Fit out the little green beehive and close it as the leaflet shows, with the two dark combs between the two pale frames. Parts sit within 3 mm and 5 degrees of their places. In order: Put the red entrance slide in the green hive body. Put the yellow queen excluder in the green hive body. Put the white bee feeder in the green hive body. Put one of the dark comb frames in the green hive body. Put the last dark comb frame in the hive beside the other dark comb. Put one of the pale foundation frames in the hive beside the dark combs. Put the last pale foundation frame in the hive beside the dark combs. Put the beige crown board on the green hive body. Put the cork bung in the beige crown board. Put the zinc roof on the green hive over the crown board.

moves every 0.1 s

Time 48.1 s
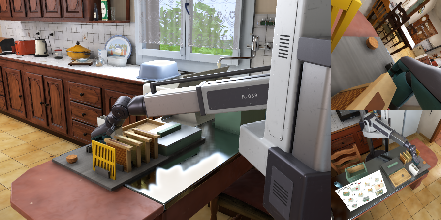C517 R438633540507598519407500536021t511517622i515573623m507533577r492530570l483531562e485579515

R490501491493493503500t504503501i500501500m500501504r499501503l500500504
R490501491494494503500t505499500m500501503r500501503l500500503
R492501494495496502500t506498500i500504500m500501503r500501503
Rm500501503r500501503l500501502
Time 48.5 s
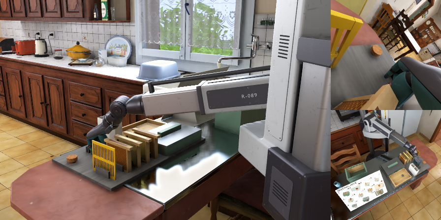C517 R434633536503599512404500529024t513516622i515575623m507534581r492531574l482531565e484579517

Rt505498500i500502500m499501503r500501503l500501502
R501500501500500501500t505499500m499501503l500501502
Ri500502500m500501503r500500502l500501502
Rm500501503r500500502l500500504
Ri500502500
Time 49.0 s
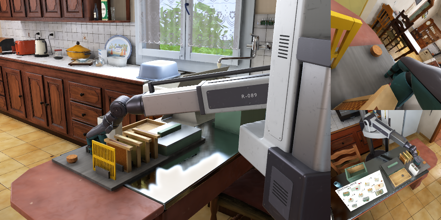C517 R434633536503599512404499529026t515515622i515577623m506536586r492531578l482532569e484579517

hold
Ri500502500
R501500501500500500500
Rt503500501
hold
hold
R500500501
hold
hold
Rt502500500
hold
hold
hold
Rt501501500
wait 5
Rt501501499
hold
hold
Rt500501500
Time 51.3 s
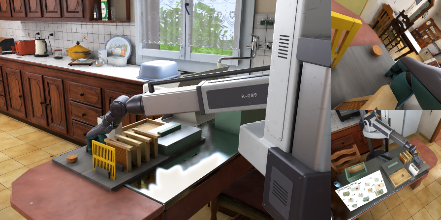C517 R434633536503599512404499529027t516516622i515579623m506536586r492532578l482532570e484579517

hold
hold
hold
hold
Rt499500500
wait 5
Rt499500501
hold
hold
Rt498500500
hold
Rt498499500
hold
hold
hold
hold
Rt498499500
Rt498499499
hold
hold
